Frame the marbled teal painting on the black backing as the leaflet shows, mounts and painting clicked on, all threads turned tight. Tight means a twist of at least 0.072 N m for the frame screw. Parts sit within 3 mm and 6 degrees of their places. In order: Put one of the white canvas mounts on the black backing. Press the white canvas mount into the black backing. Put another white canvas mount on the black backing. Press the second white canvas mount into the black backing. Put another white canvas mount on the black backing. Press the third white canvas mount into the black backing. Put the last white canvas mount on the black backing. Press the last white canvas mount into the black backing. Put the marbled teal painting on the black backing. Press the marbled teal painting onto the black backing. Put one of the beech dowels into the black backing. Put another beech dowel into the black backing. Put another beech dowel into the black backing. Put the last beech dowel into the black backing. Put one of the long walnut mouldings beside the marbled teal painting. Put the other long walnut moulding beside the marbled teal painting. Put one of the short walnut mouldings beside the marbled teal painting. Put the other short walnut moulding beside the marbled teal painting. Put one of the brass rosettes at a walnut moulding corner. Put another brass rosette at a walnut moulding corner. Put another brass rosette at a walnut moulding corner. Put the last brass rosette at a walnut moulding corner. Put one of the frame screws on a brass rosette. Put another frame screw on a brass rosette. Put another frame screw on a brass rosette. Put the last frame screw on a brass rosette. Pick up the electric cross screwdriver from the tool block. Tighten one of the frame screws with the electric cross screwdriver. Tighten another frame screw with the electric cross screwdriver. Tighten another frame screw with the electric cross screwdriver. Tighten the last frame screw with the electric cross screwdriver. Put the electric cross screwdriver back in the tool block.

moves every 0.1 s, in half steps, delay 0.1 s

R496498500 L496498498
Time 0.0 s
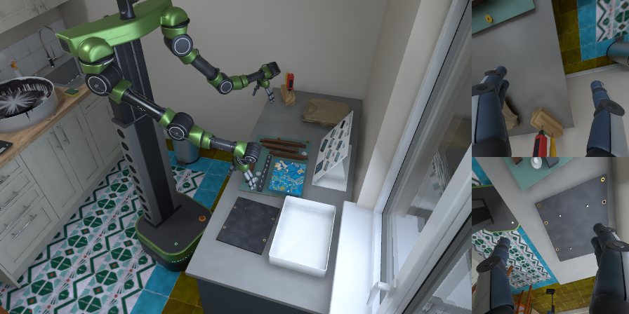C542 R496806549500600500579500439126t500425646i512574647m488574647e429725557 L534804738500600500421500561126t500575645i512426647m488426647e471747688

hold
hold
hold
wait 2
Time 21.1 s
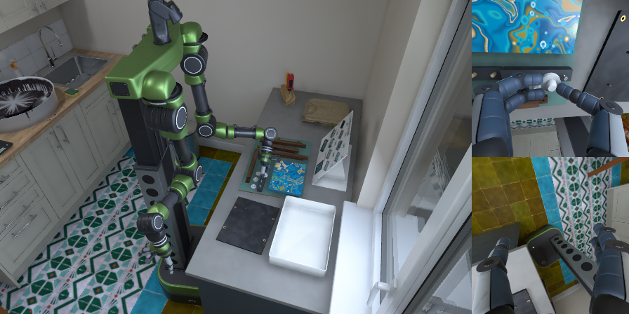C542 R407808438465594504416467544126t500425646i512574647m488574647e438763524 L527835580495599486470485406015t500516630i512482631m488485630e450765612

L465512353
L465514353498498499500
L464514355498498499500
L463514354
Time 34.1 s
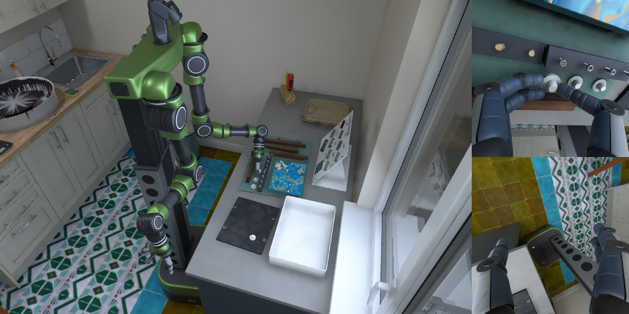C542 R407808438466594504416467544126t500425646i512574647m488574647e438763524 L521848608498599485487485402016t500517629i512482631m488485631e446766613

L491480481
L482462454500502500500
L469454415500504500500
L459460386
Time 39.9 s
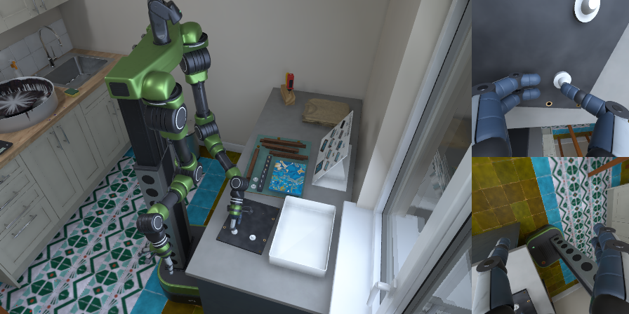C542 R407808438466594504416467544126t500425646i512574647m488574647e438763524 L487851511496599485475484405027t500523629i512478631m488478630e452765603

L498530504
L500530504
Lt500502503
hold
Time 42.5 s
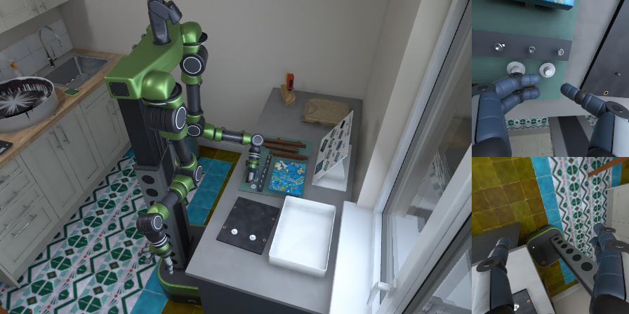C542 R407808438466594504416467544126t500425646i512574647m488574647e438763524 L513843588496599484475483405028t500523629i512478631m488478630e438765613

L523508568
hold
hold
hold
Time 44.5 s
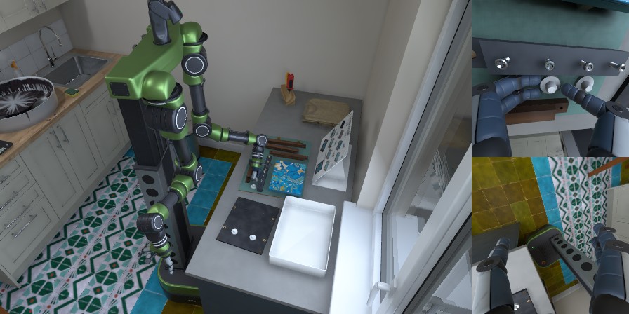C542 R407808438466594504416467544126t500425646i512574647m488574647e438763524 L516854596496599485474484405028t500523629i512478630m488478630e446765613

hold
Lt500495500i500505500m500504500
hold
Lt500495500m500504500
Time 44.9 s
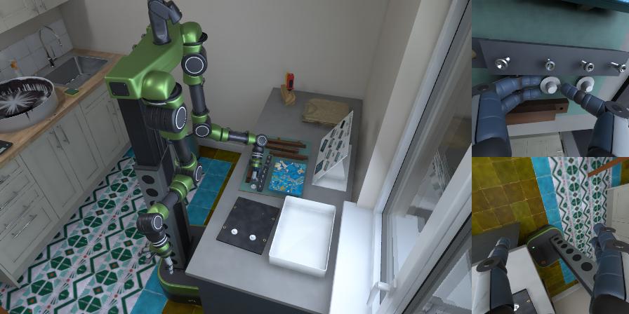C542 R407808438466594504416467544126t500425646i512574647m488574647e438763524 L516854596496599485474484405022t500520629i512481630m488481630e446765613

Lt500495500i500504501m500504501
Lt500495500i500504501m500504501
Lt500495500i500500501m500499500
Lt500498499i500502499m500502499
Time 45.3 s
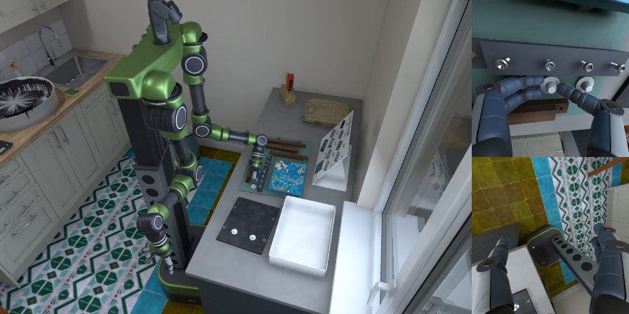C542 R407808438466594504416467544126t500425646i512574647m488574647e438763524 L516854596496599484474484405017t500516630i512483632m488482631e446765613

Lt500494496i500505497m500505497
Lt500491494i500509495m500509496
L499502502t500490493
L499496502i500510496m500510496
L499486502
L499474502i500510495
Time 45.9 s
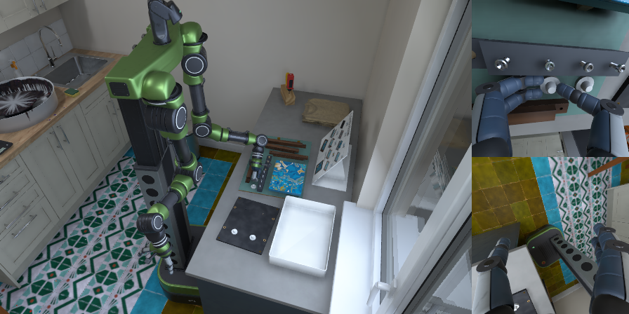C542 R407808438466594504416467544126t500425646i512574647m488574647e438763524 L516854596496599485474484405017t500516629i512483631m488482631e446766613

L500462500
L498464499
hold
hold
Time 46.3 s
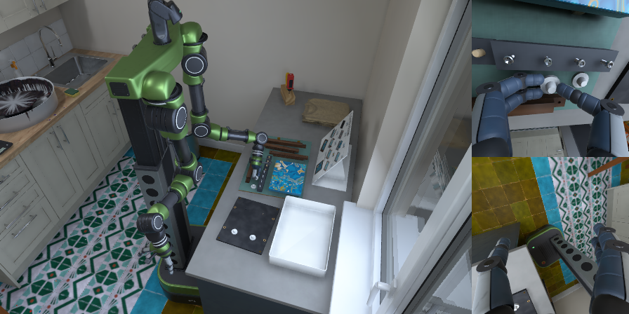C542 R407808438465594504416467544126t500425646i512574647m488574647e438763524 L517849596496599485474484405017t500517629i512483631m488482631e443765612

hold
hold
hold
L499472488
L502448472
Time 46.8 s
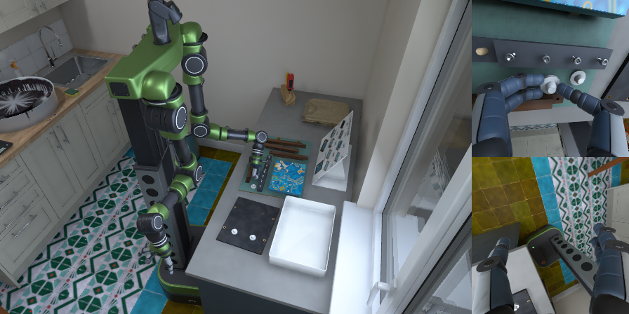C542 R407808438466594504416467544126t500425646i512574647m488574647e438763524 L516848596496599485474484405017t500517629i512483631m488482631e443765612

L510432441
L520436410503500499500
L526454384
L529472368
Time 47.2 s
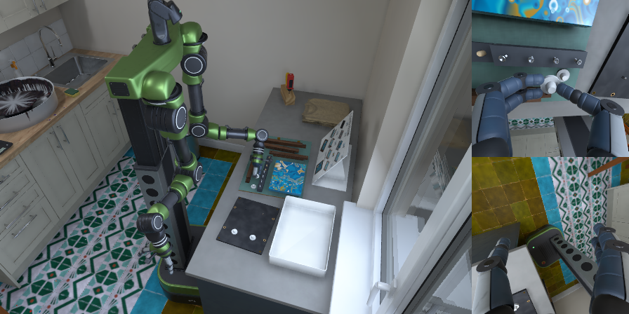C542 R407808438466594504416467544126t500425646i512574647m488574647e438763524 L518839586496599486474485405017t500517629i512483631m488482631e442765613

L525494362
L518510358
L512518357501500498500
L506522357
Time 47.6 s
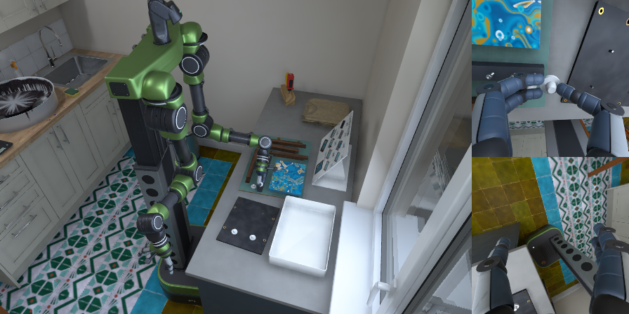C542 R408808438465594504416467544126t500425646i512574647m488574647e438763524 L522838565496599487474486405017t500517629i512483631m488482631e449765612

L506520357
L503520362
L502520379t500490495
L501522403
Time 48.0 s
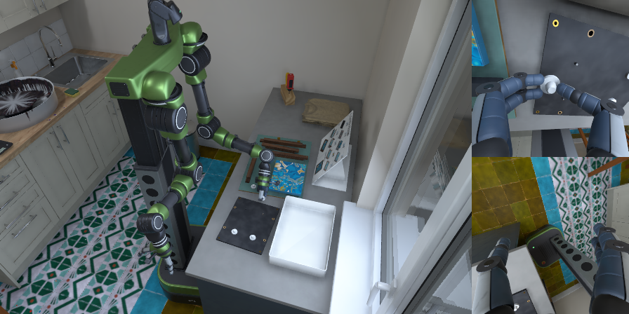C542 R407808438465594504416467544126t500425646i512574647m488574647e438763524 L523841543497599488473487404017t500517629i512483631m488482631e458764606

L500518438
L499510469
hold
hold
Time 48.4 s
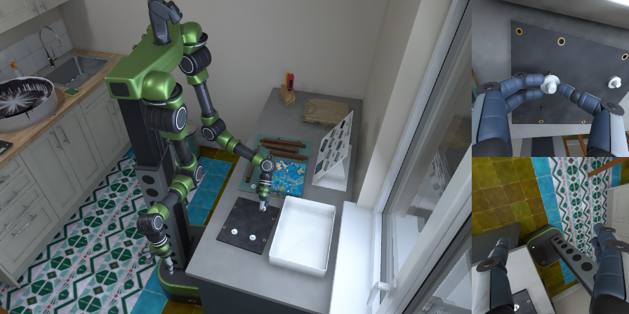C542 R408808438465594504416467544126t500425646i512574647m488574647e438763524 L524843533497599487473487404017t500517629i512483631m488482631e462764602

hold
hold
L500514500
L500528500
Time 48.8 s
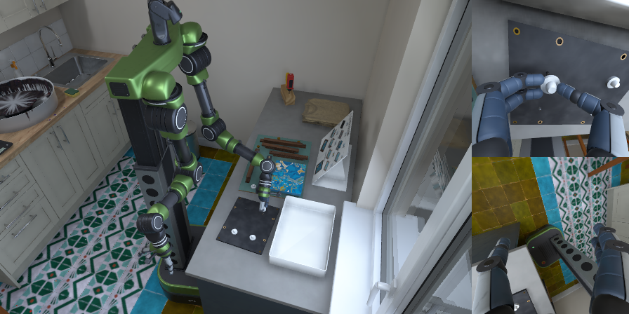C542 R407808438466594504416467544126t500425646i512574647m488574647e438763524 L524844533497599487474487404017t500517629i512483631m488482631e462764602

L499540502
L499544502
L499536502
L497528501
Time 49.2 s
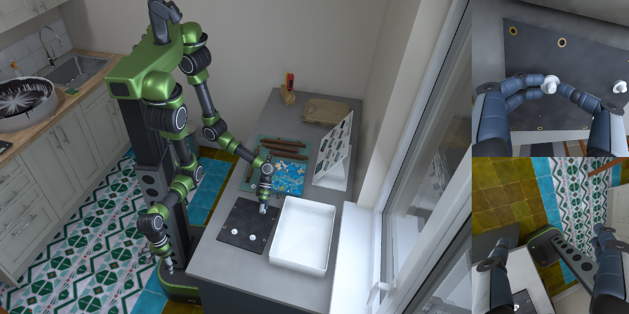C542 R408808438465594504416467544126t500425646i512574647m488574647e438763524 L524849533497599487474487404017t500517629i512483631m488482631e464763601

L497520501
L497516501
hold
hold
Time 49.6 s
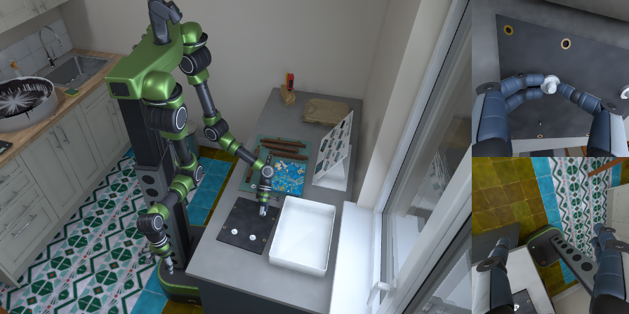C542 R408808438465594504416467544126t500425646i512574647m488574647e438763524 L524853533497599487474487404017t500517629i512483631m488482631e465763600

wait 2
Lt500495498i500505497m500505498
Lt500500499i500501500m500501500
Lt500502500i500498500m500498500
Lt500503500i500497500m500497500
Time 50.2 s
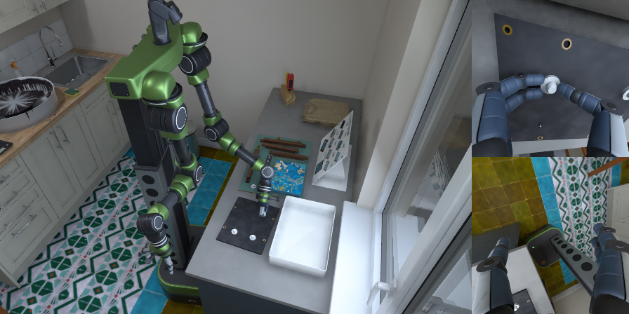C542 R408808438465594504416467544126t500425646i512574647m488574647e438763524 L524854533497599487474487404017t500517629i512483631m488482631e466763600

Lt500504500i500495500m500495500
Lt500505500i500495500
Li500497500m500498500
hold
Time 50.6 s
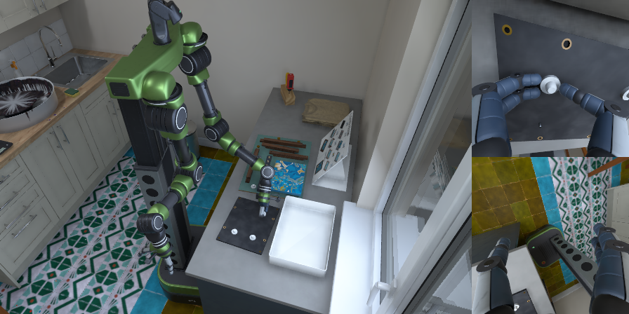C542 R408808438465594504416467544126t500425646i512574647m488574647e438763524 L524854533497599487474487404026t500522629i512479631m488478631e466763600

L499492502
L498480504
L500472509
L500472513
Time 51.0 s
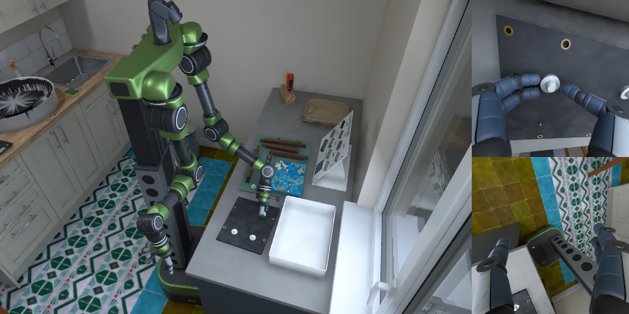C542 R408808438465594504416467544126t500425646i512574647m488574647e438763524 L524851533497599487473487405028t500523629i512478631m488478631e465763600

L503478521
L504488529
L504496529
L503504521
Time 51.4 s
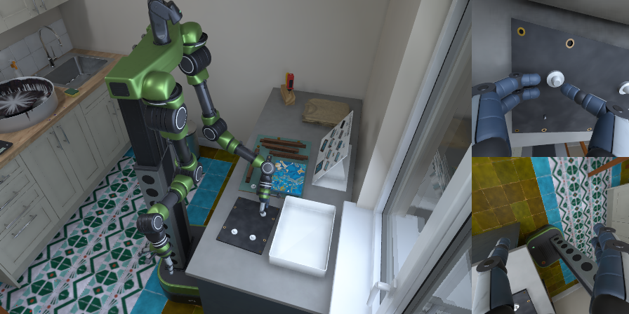C542 R407808438466594504416467544126t500425646i512574647m488574647e438763524 L524849536497599487474487404028t500523629i512478631m488478631e463763602

L502514514
L499522506
L498526504
L499528502
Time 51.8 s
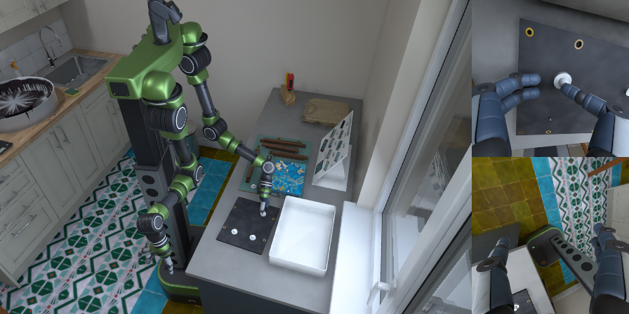C542 R407808438466594504416467544126t500425646i512574647m488574647e438763524 L525851538497599486473486405027t500522628i512478631m488478631e464763602

L498530504t500501502
hold
Lt500502505
hold
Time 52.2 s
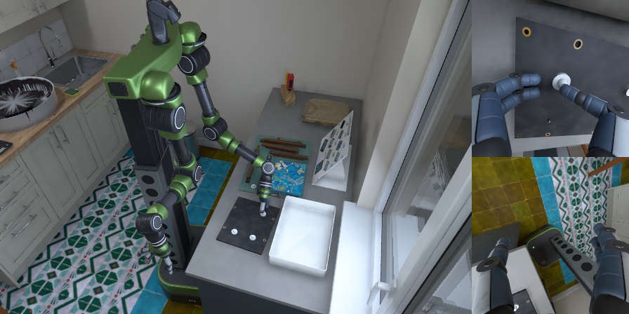C542 R407808438466594504416468544126t500425646i512574647m488574647e438763524 L525852537497599485473485405026t500521626i512478631m488478631e465763602

Lt500503506
L501524507504498500500t500504507
hold
L499508506t500505508
L499480506
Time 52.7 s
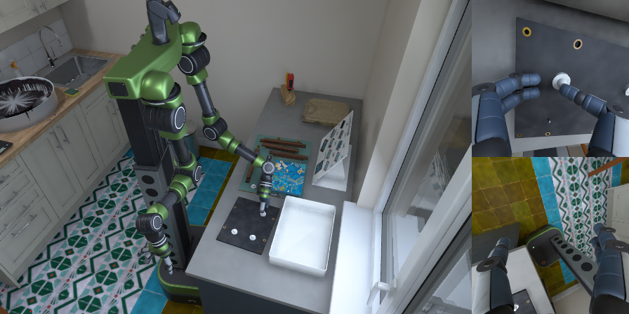C542 R407808438466594504416468544126t500425646i512574647m488574647e438763524 L525851538497599485473484405027t500522628i512478631m488478631e464763602

L494456522t500505507
L486434549
L474430583500500500500t500500499
L463448615t500497496
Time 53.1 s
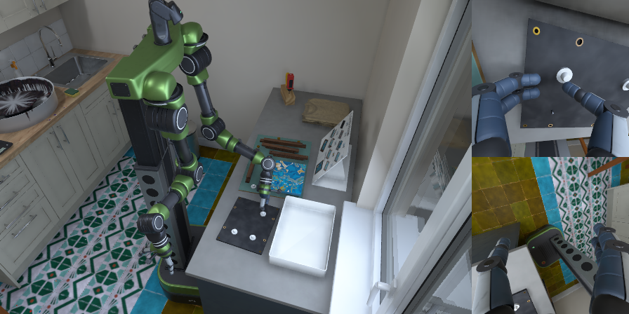C542 R408808438465594504416467544126t500425646i512574647m488574647e438763524 L524844543497599486474486405031t500526634i512478631m488478631e457765607

L457468634
L456480641t500498497
L458488641
L459494640
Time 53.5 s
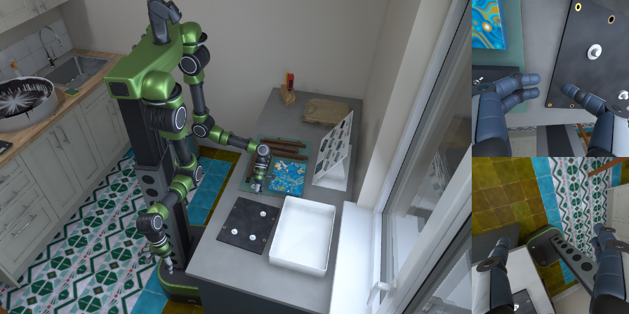C542 R407808438466594504416467544126t500425646i512574647m488574647e438763524 L518839564497599485474485405028t500523630i512478631m488478631e444765613

L462508623500498500500
L468528596
L477534562
L486528533
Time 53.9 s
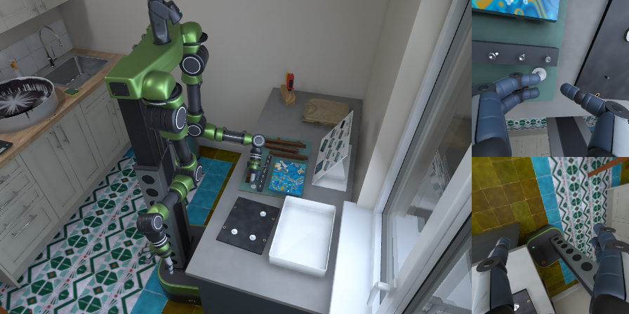C542 R407808438466594504416467544126t500425646i512574647m488574647e438763524 L513842581497599485475484405028t500523630i512478631m488478631e437765613

hold
hold
hold
hold
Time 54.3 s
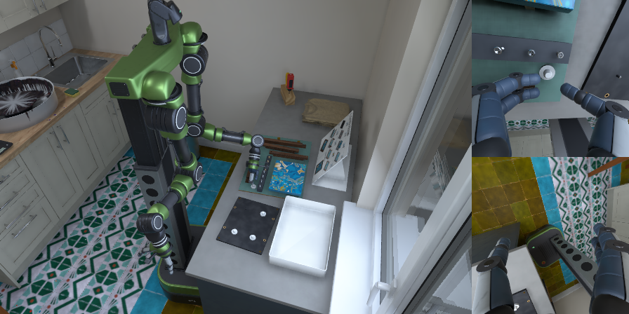C542 R407808438466594504416467544126t500425646i512574647m488574647e438763524 L512844582497599485475485404028t500523630i512478631m488478631e437765613

L499516502499502502500
L501532503
L501544503
L502548501
L500542500
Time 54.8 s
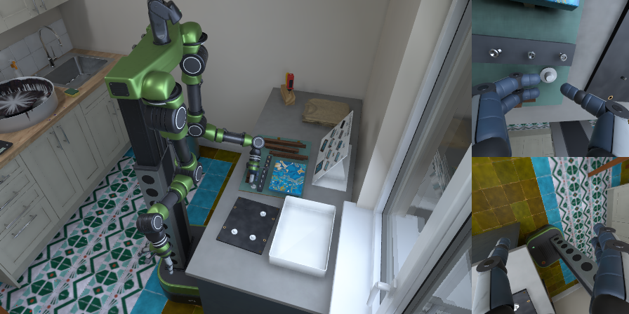C542 R407808438466594504416467544126t500425646i512574647m488574647e438763524 L512849583496599485474484405028t500523630i512478631m488478631e440765613

L500534500
L497520501
hold
L497504501
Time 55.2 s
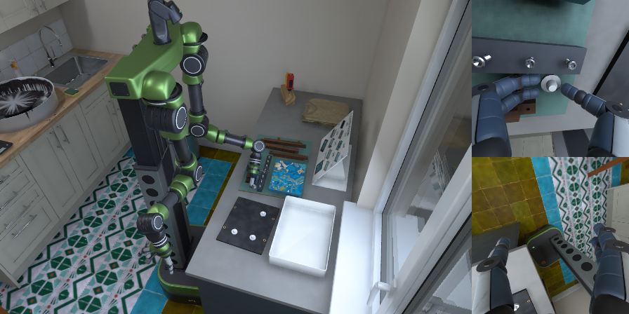C542 R407808438466594504416467544126t500425646i512574647m488574647e438763524 L513854583496599485474484405028t500523630i512478631m488478631e441765613

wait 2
Lt500496500i500504500m500504500
Lt500495500i500505500m500505500
Lt500495500
Lt500495500i500505500m500505500
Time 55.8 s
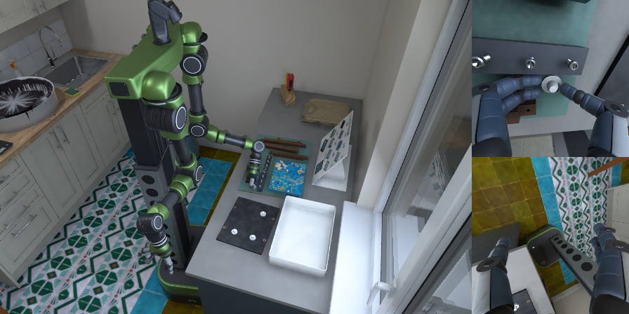C542 R407808438466594504416467544126t500425646i512574647m488574647e438763524 L513854583496599485474484405021t500519630i512481630m488481630e441765613

Lt500495500i500505500m500505500
Lt500499500i500500501m500505500
Lt500499499i500501499m500500501
Lt500495497i500504498m500503498
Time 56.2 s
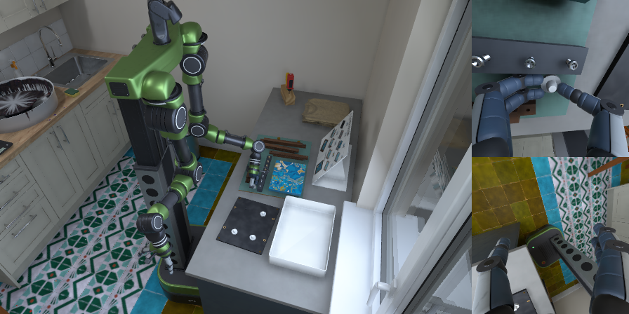C542 R407808438466594504416467544126t500425646i512574647m488574647e438763524 L513854583496599485474484405017t500518630i512482631m488485631e441765613

Lt500491495i500507497m500506497
Lt500488493i500509496m500508495
L498500499
L498492499
L498480499t500489494
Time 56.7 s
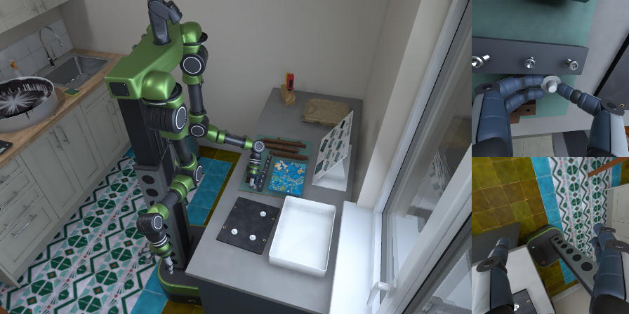C542 R407808438466594504416467544126t500425646i512574647m488574647e438763524 L512854583496599485474484405016t500517629i512482631m488485631e441765613

L500468500t500491495i500508496m500507496
L499462502t500493497i500507497m500506497
L499468502
Lm500506496
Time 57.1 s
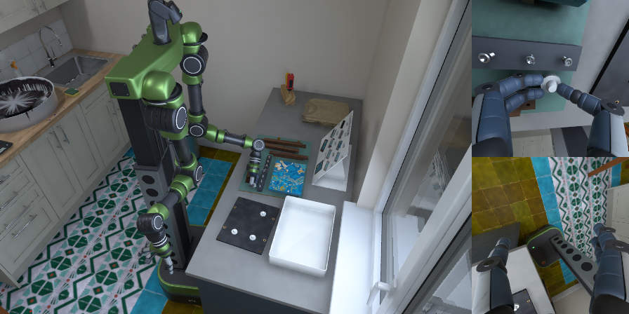C542 R407808438465594504416467544126t500425646i512574647m488574647e438763524 L512850582496599485474484405016t500517629i512482631m488485631e439765613

hold
hold
hold
L492480483
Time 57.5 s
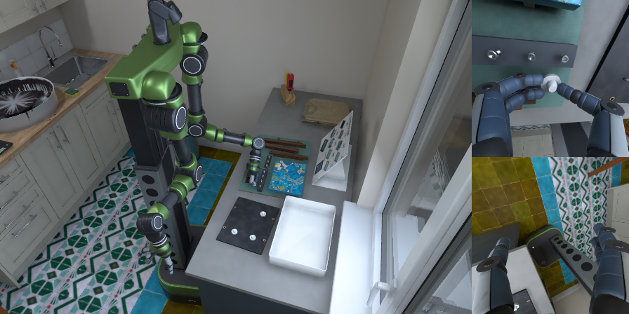C542 R407808438466594504416467544126t500425646i512574647m488574647e438763524 L513848583496599485474484405016t500517629i512482631m488485630e439765613

L486464460502500501500
L475460426
L466468398
L461478376
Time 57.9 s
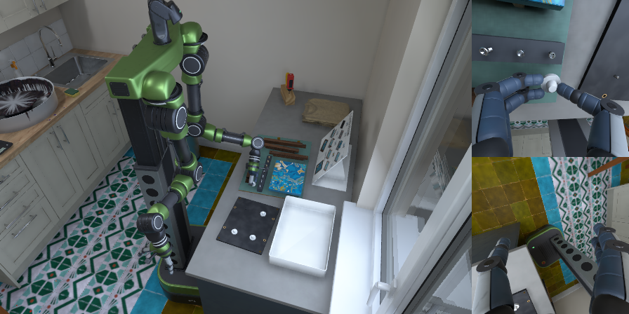C542 R407808438465594504416467544126t500425646i512574647m488574647e438763524 L510843576495599486474485405016t500517629i512482631m488485630e436765615

L459482366500500500500t500492496i500508496m500507496
L458486363t500490495i500509496m500508496
L460490369t500489494m500509495
L466504389
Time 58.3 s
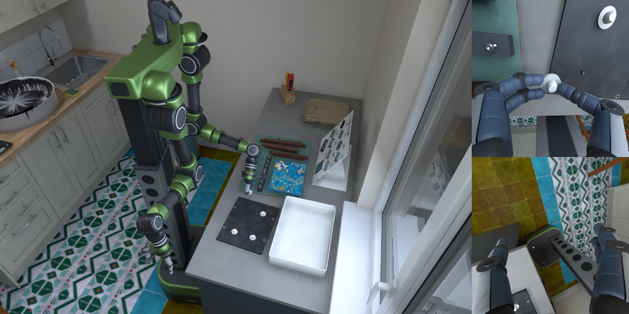C542 R407808438466594504416467544126t500425646i512574647m488574647e438763524 L504841556496599487474487404016t500517629i512482631m488485630e438765617

L475520417
L484522450
L491516476500500500500
Lt500491496i500508496m500508496
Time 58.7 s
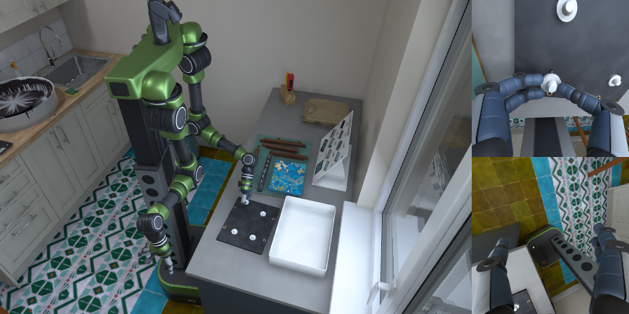C542 R407808438466594504416467544126t500425646i512574647m488574647e438763524 L501843543496599487474486404016t500517629i512482631m488485630e442765616

Lt500493497i500507497m500506496
hold
hold
L499514502497500501500
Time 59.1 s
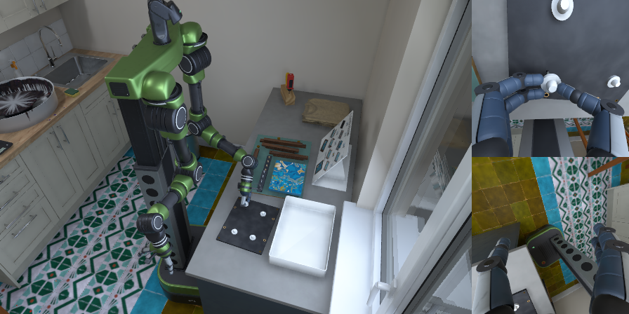C542 R407808438466594504416467544126t500425646i512574647m488574647e438763524 L500844542496599487474487404016t500517629i512482631m488485630e442765616

L499528502
L499540502
L500542500498500499500
L499536502
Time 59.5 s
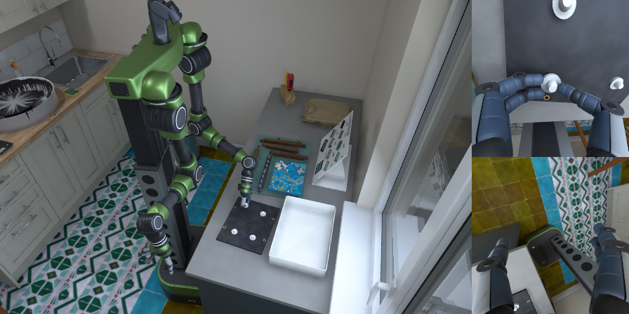C542 R407808438466594504416467544126t500425646i512574647m488574647e438763524 L500848542495599486474486405016t500517629i512482631m488485630e443765615

L500528500
L499520502
L499516502
hold
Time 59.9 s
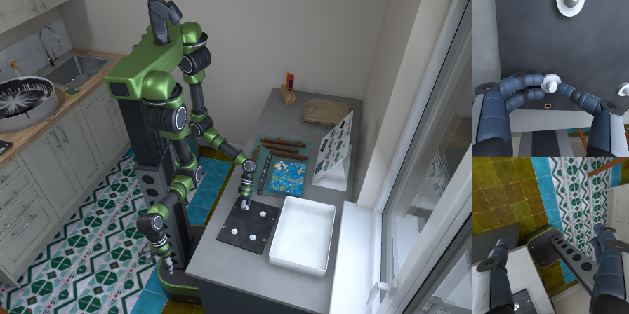C542 R407808438466594504416467544126t500425646i512574647m488574647e438763524 L500852542495599486474485405016t500517629i512482631m488485630e444765614

hold
L498502499
hold
hold
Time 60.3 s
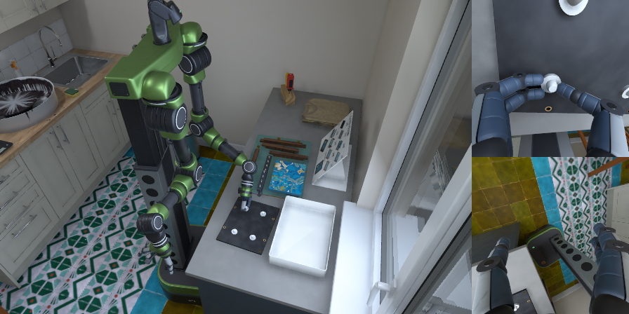C542 R407808438466594504416467544126t500425646i512574647m488574647e438763524 L500854542495599486474485405016t500517629i512482631m488485630e445765614

hold
Lt500497498i500504498m500503498
Lt500500499i500501500m500501500
Lt500502500i500498500m500498500
Lt500503500i500497500m500497500
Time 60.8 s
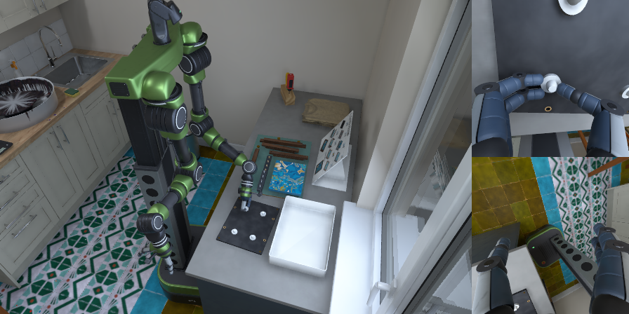C542 R407808438466594504416467544126t500425646i512574647m488574647e438763524 L500854542495599486474485405017t500518629i512482631m488485630e445765614

Lt500504500i500495500m500495500
Lt500504500
Lt500504500i500498500m500496500
hold
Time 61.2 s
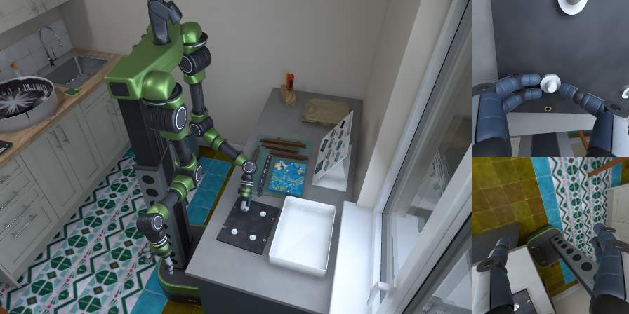C542 R407808438466594504416467544126t500425646i512574647m488574647e438763524 L500854542495599486474485405026t500522629i512477631m488480630e445765614

L499492502t500501500
L500480504
L501472507
L505472513
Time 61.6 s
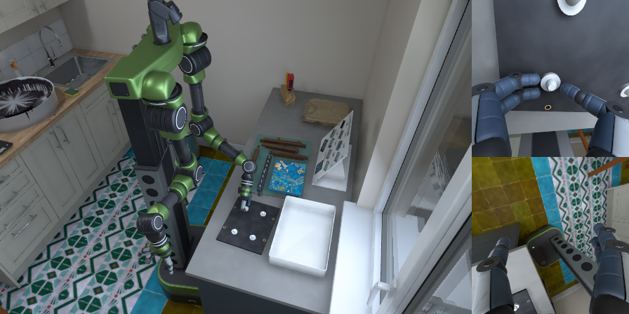C542 R407808438466594504416467544126t500425646i512574647m488574647e438763524 L501851542495599486474485405028t500523629i512477631m488478630e444765614

L506480520
L508488526
L508496526
L506504520
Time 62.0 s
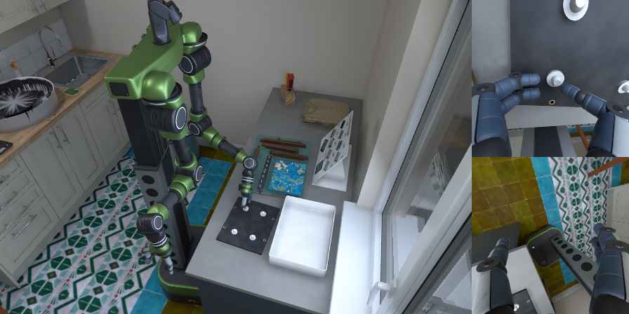C542 R407808438466594504416467544126t500425646i512574647m488574647e438763524 L502849546495599486474485405028t500523629i512477631m488478630e442765615

L503514512
L501522507
L500526504
L499528502
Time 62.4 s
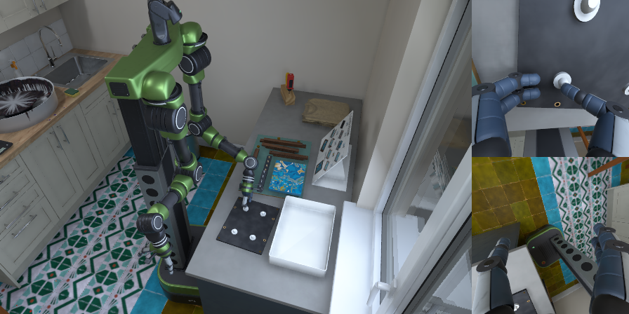C542 R407808438466594504416467544126t500425646i512574647m488574647e438763524 L502851547495599485474485405028t500523628i512477631m488478630e443765615

L498530504
Lt500501503
hold
L499524506t500502505
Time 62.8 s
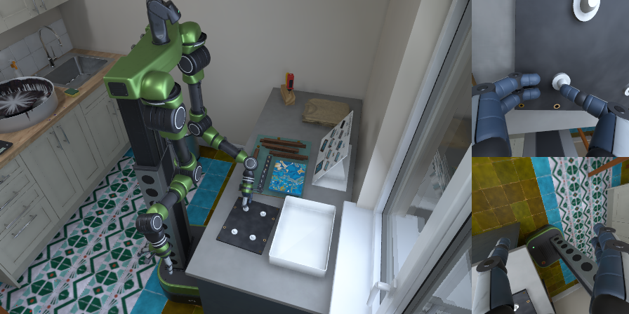C542 R407808438466594504416467544126t500425646i512574647m488574647e438763524 L502852547496599484474483405027t500522626i512477631m488478630e443765614

Lt500503506
Lt500503507
hold
L499518506t500504508
L499506506
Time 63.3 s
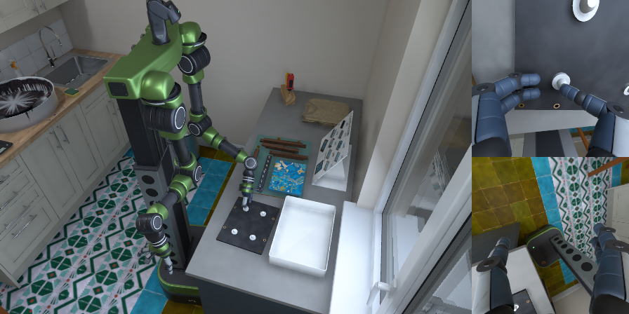C542 R407808438466594504416467544126t500425646i512574647m488574647e438763524 L502851547495598483474483405026t500521627i512477631m488478630e443765615

L499492506
L500482504t500505506
L499478502
hold
